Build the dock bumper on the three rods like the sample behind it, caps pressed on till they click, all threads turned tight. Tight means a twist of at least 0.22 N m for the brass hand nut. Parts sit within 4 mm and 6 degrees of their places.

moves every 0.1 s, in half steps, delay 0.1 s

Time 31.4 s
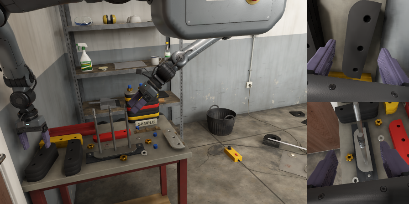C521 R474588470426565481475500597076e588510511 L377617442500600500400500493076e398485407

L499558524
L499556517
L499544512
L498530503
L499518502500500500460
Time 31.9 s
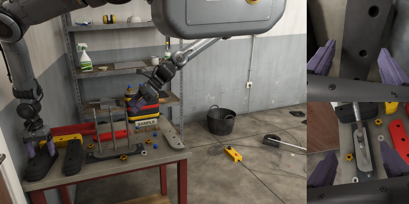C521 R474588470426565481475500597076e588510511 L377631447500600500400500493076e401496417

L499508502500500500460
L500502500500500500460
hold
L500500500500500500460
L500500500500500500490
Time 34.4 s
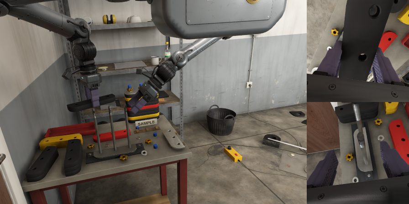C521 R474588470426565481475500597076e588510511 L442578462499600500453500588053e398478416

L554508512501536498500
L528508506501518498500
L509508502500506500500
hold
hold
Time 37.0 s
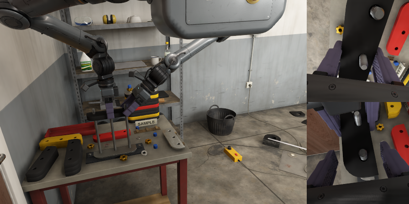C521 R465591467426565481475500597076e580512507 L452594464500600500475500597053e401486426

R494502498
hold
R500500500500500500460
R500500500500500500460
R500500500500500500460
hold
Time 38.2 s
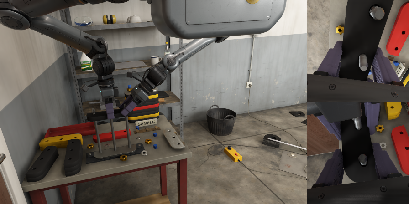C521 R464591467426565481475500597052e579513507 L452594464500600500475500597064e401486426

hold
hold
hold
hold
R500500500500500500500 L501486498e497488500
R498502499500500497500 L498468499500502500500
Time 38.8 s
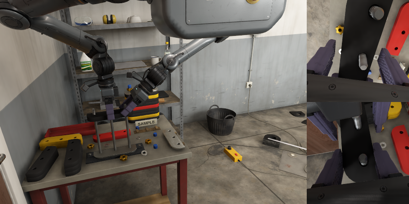C521 R464591467427566482475500597053e578513507 L452592464500600500475500597076e400485426

R498510499501500496500 L489450504500512500500
R498520499501500496500 L477438507500524500500
R498536499 L459430514498540499500
R498546499 L443428521498558499500
R498556499500500500500 L427434529500576500500
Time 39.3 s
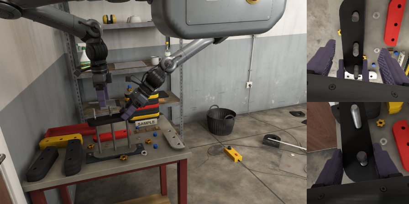C521 R464599467429568482475500597053e576516504 L443575468501600500506500600076e398477418

R498554499 L415444531499588502500
R498560499 L411454533499594502500
R498556499 L415466535500594500500e498482486
R498562499 L418492530500594500500
R498558499 L428522528502596501500
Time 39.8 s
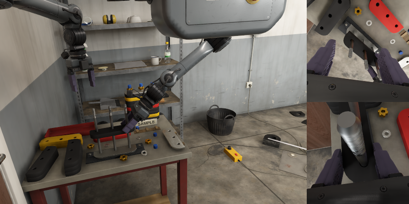C521 R464614467429568482475500597052e573523497 L420565477501600500580500560076e397472412

R501560498 L437554522502596501500
R500556497 L443576521500594500500
R501554498 L447588522500594500500e505514542
R498550499 L447594520502594501500e508516549
R501540498499500502500e498530463 L447596520502594501500
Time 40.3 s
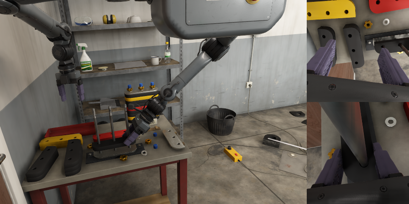C521 R464631467429569482475500597053e568532487 L404585483500600499597499474076e398476422

R501528498499500504500 L448596518502594501500
R500500500500500500500 L504492498500492500500
hold
hold
hold
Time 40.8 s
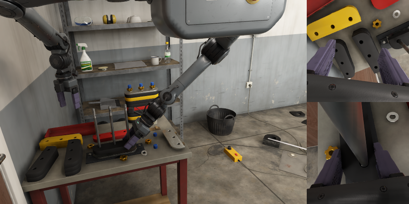C521 R464632467430569482475500597055e568533485 L401589484500600499592499461076e399478424

R499498502
hold
R500498500499500504500
R500496500498500506500
R500496500497500510500
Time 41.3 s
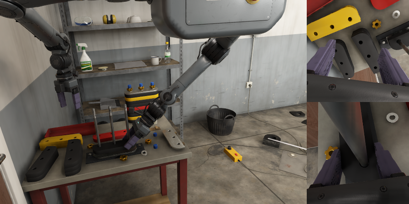C521 R464632467428567482475500597057e569533485 L401589484500600499592499461076e399478424

R498494499496500515500
R500494500495500516500
R499494502496500515500
R499496502497500510500
R499496502497500510500
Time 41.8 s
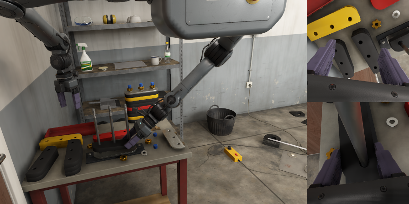C521 R464631467423560480475500597058e571535484 L401589484500600499592499461076e399478424

hold
hold
R499496502500500503500
R499496502501500498500
R499498502502500494500
R499498502504500488500
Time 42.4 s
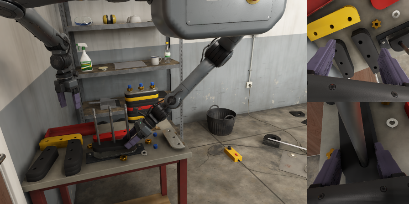C521 R464631467423560480475500597058e571535484 L402589484500600499592499461076e399478424

R500500500503500490500
R500500500501500493500
hold
hold
hold
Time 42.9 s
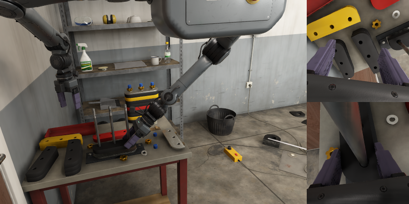C521 R464631467427566481475500597058e569533486 L401589484500600499592499461076e399478424

R500502500 L493510502500510500500
R500506500 L485522506500524500500
R498510499500500500500 L474538510500540500500
R498512499 L465554513500556500500
R498510499 L458570515502572501500e517526553
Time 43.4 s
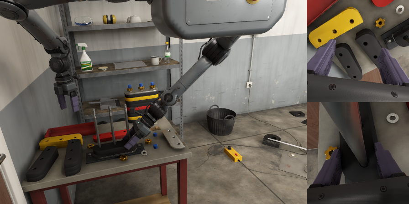C521 R463633467428566481474501597058e568534484 L397596486500600499580499440076e401481430

R500506500500500500500 L455580516502580501500e525528560
L458576515502576501500e527538556
R499500502500500500518 L467564513501564498500
L477546507501548498500
L485528506502530501500
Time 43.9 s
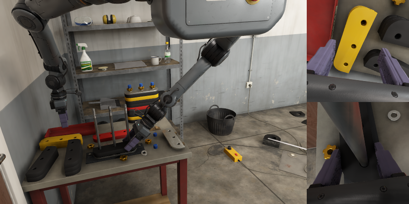C521 R464635467428567481474501597058e568534483 L387615490501600499526499403076e408491444

R500498500 L492514504502514501500
hold
hold
hold
R500500500
hold
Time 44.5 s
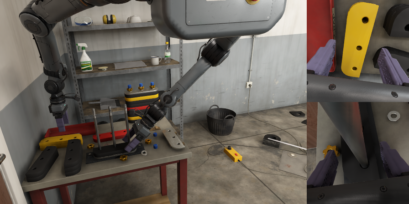C521 R463634467428567481474500597076e568534483 L386618490500600500516500401076e409492445

hold
L491514498
L484530498
L478548496
L472558496
L480556497
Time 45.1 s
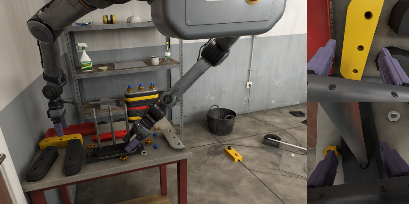C521 R463634467428567481474500597076e568534483 L381628490500600500517500401076e415503448

L488548499
L494532501
L498518499499500502460
L499508502499500502460
L500502500500500500460
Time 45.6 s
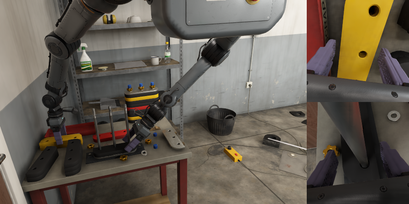C521 R463634467428567481474500597076e568534483 L379636489500600499517499401069e423514451

L500500500500500500460
L498500499500500500460
L500500500502500501490
R500498500 L500498500502500501490
R503492500 L499492502500500500490
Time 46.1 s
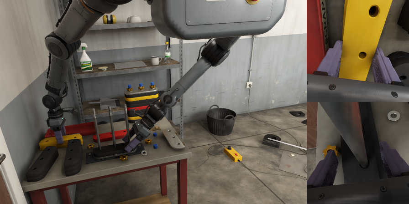C521 R463634467428567481474501597076e568534483 L379636489500600500516500401053e422513450

R508484503 L500482500500496500500
R512468507 L507462498500484500500
R515448504 L515440494500470500500
R519428508500500503500 L530418491500450500500
R522408507 L544402486498430499500
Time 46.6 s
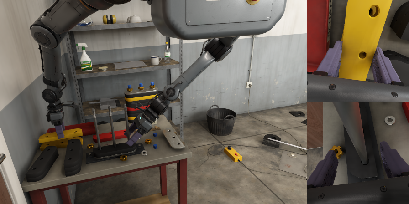C521 R467622468428566481475500597076e576529494 L383623488499600500539500408053e410497443

R521392506499500502500 L553394483500414497500
R519386505499500502500 L559390483501404498500
R518394503 L560386481500400500500
R516412502499500502500 L562388479498400499500
R510434503 L562390479498400499500
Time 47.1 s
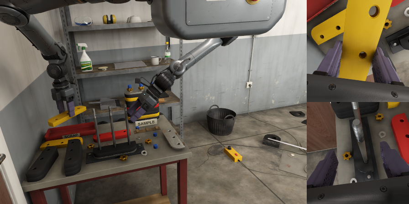C521 R473594470426565481475500597076e587514508 L399592483499600500596501473053e399481422

R506460502 L564394479498400499500
R502480501 L571410477498400499500e494474462
L579430473498402499500e496480472
L590454469498406499500e498490486
L597472466498408499500
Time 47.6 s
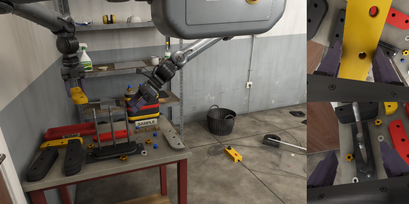C521 R474588470426565481475500597076e589511510 L420570475499600500579500562053e397475411

L603488466500410500500
L603500466498412499500
L599510468500412497500
L585522472501414498500
L567532476498424499500e507518541
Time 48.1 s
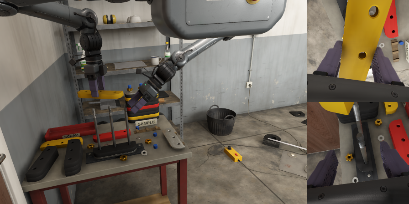C521 R474588470426565481475500597076e589511510 L446571466499600501506500600053e398478417

L542538485498442499500e507512536
L521534493500462500500e506512522
L507522498500482500500
L501512498500494500500
hold
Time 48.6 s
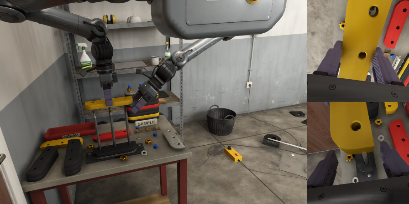C521 R474588470426565481475500597076e589511510 L452579464500600500475500597053e399481423

hold
L499498502
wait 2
L497502500
L496506499
L496508499
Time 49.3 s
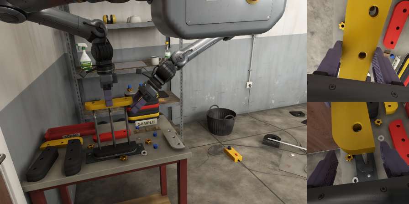C521 R474588470426565481475500597076e589511510 L452580464500600500475500597053e399482423

L500508500
L502508501
L500510500
L500510500
L500508500
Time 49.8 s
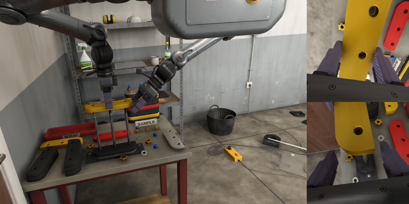C521 R474588470426565481475500597076e589511510 L452583464500600500475500597053e399483423

L500504500
hold
hold
R494500498 L500506500
R488502496 L500514500
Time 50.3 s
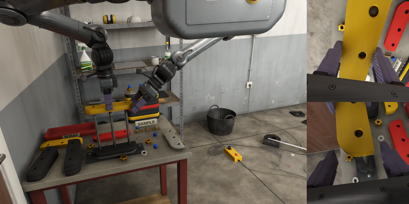C521 R474588470426565481475500597076e588511510 L452584464500600500475500597053e400484424

R479506494 L500524500
R472508494 L500532500
R468506493 L498528499
R469506494 L498518499
R476504494 L500508500
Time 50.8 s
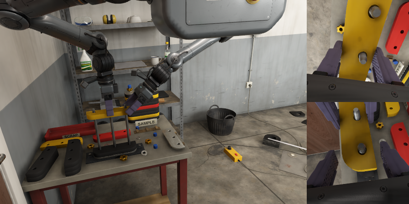C521 R467590468426565481475500597076e582513507 L452591464500600500475500597053e400487425

R485504496
R493502499 L500500500
R498500499
hold
R500500500499500502460
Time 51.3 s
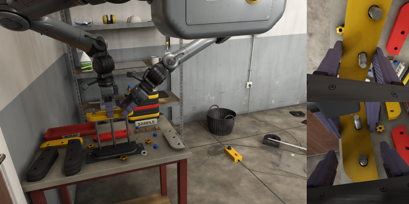C521 R464591467426565481475500597076e580514506 L451592464499600500475500597053e400487425

R500500500499500502460
R500500500500500500460
hold
R500500500500500500460
R500500500500500500460
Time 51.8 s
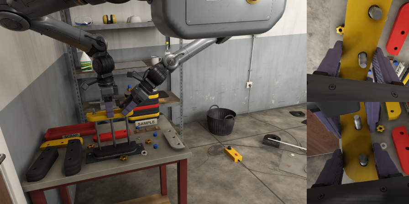C521 R464591467426564481475500597052e580514506 L451592464499600500475500597052e400487425

R500500500500500500490 L500500500500500500524
R500500500500500500490
R500500500500500500490 L500498500
hold
hold
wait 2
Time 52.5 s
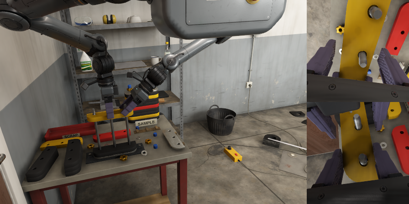C521 R464591467426565481475500597053e580514506 L452592464499600500475500597076e400487425

hold
hold
hold
R500496500
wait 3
R498500499500500500500 L500484500
R497504500501500498500 L496468499
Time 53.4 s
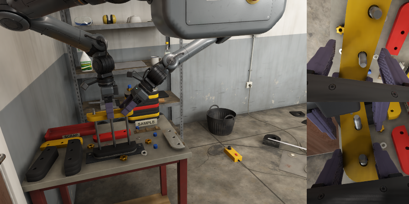C521 R464591467426565481475500597053e579514506 L452592464499600500475500597076e400486425

R496510499502500497500 L478458493500492500500
R498522499501500496500 L460456487500480500500
R498538499 L436464478500468500500
R496550499501500498500 L411478471500458500500
R496556499 L397506466500450500500
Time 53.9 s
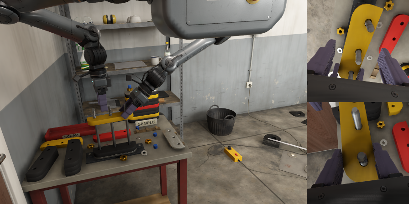C521 R464597467429568481475500597053e577516504 L440581461500600500457500590076e397480408

R496562499 L391534464500444500500
R498562499 L391556464500442500500
R496560499 L395568466500442500500
R498562499 L399574467500442500500
R498562499 L397576466500442500500
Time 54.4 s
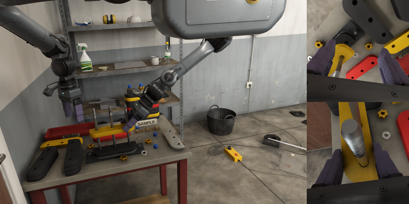C521 R464613467429568481475500597053e574525496 L411594451500600499417501555076e398479395

R497556500 L397578466502442501500
R497500500 L514490505500508500500
hold
hold
hold
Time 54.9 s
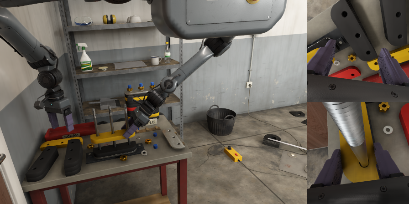C521 R464618467429568482475500597056e573526495 L404600449501600499410501543076e398479395

hold
R500496500499500504500
R500496500498500506500
R500496500497500510500
R502494501496500515500
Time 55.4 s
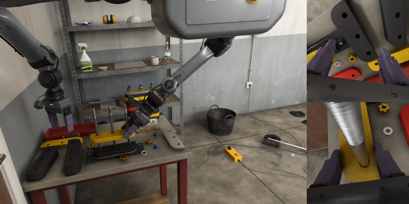C521 R464618467427566481475500597057e574527494 L404600449501600499410501543076e398479396

R502494501496500515500
R502494501496500512500
R502494501497500510500
R502496501497500510500
hold
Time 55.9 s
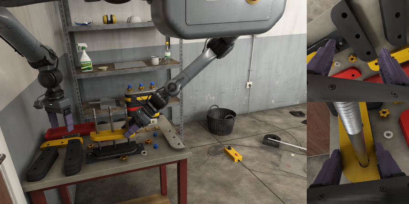C521 R464617467423560480475500597058e576529494 L404599449501600499410501544076e398479396

R502496501498500506500
R502496501500500503500
R502496501501500498500
R502498501503500492500
R502498501504500488500
R502500501502500491500
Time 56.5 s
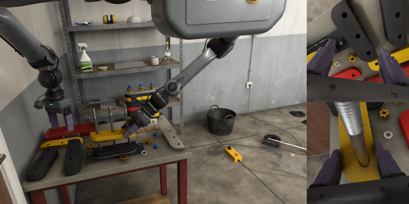C521 R464617467425563481474499597058e575527495 L404599449501600499410501544076e398479396

R500500500501500496500 L501500498
R500500500501500498500
hold
R500498500
hold
L497502500
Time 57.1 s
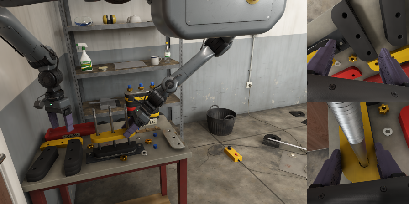C521 R464617467428566481475499597058e574526495 L404599449501600499410501544076e398479395

R500500500498500499500 L490508497500494500500
R500502500 L481516492500488500500
R500510500501500498500 L466528489500480500500
R498520499501500498500 L451538485500470500500
R498532499 L436548481502462501500
